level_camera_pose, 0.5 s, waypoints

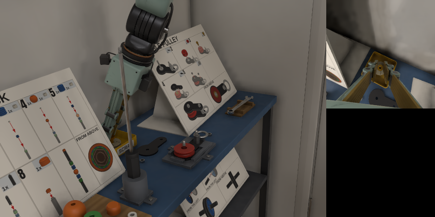R -185 435 923, -41 90 14, 30 -1 95, 21. Camera 495, -3 38 92, 100 7 0
R454609481459590514530499595021

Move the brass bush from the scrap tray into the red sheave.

R456597480459590514530499595000
